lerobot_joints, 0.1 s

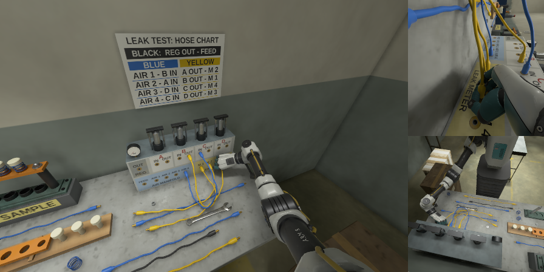R joints 39 29 55 80 -75 -135, 628 -345 876, 75 13 -65, -12 99 5, 0, tips 22 42 101, 19 54 108, 6 46 61, -10 43 56, -22 42 51. Torso joints 378. Base. Head -22 33. Camera 85 -39 1498, 76 -31 -56, -38 -93 0
{"j1.pos": 39.1, "j2.pos": 28.7, "j3.pos": 54.9, "j4.pos": 80.1, "j5.pos": -74.7, "j6.pos": -134.6, "grip.pos": 0, "thumb_x.pos": 21.9, "thumb_y.pos": 42.5, "thumb_z.pos": 101.1, "index_x.pos": 19.0, "index_y.pos": 54.2, "index_z.pos": 108.0, "middle_x.pos": 6.1, "middle_y.pos": 45.6, "middle_z.pos": 60.9, "ring_x.pos": -10.2, "ring_y.pos": 42.8, "ring_z.pos": 55.7, "little_x.pos": -22.0, "little_y.pos": 41.8, "little_z.pos": 50.6, "t1.pos": 377.7, "forward.pos": 0.0, "left.pos": 0.0, "turn_left.pos": 0.0, "pan.pos": -22.0, "tilt.pos": 33.1}

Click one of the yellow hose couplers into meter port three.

{"j1.pos": 40.0, "j2.pos": 28.8, "j3.pos": 54.9, "j4.pos": 79.8, "j5.pos": -74.6, "j6.pos": -134.2, "grip.pos": 0, "thumb_x.pos": 21.9, "thumb_y.pos": 59.5, "thumb_z.pos": 91.8, "index_x.pos": 24.9, "index_y.pos": 31.1, "index_z.pos": 88.9, "middle_x.pos": 6.1, "middle_y.pos": 45.0, "middle_z.pos": 62.1, "ring_x.pos": -10.3, "ring_y.pos": 42.8, "ring_z.pos": 55.6, "little_x.pos": -21.6, "little_y.pos": 42.4, "little_z.pos": 50.2, "t1.pos": 378.1, "forward.pos": -0.1, "left.pos": 0.1, "turn_left.pos": 0.0, "pan.pos": -22.1, "tilt.pos": 33.2}
